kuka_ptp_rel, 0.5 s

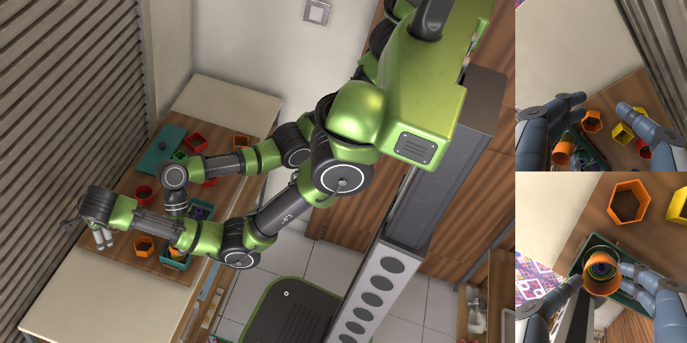R joints -47 34 59 38 -92 94, 437 237 934, 2 -2 -100, 71 -70 3, 44, tips 0 -31 145, 12 30 146, -12 31 147. L joints 22 20 91 31 -85 132, 605 359 996, 0 0 -100, 86 -50 0, 38, tips 0 28 146, 12 -27 147, -12 -26 147. Torso joints 721. Base. Camera 6 901 2162, 22 -62 -75, -89 -44 11

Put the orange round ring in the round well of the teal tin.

R: PTP_REL {A1 -0.04, A2 0.66, A3 -4.49, A4 -0.06, A5 2.86, A6 -2.18}
R: GRIP(29.3)
L: GRIP(37.6)
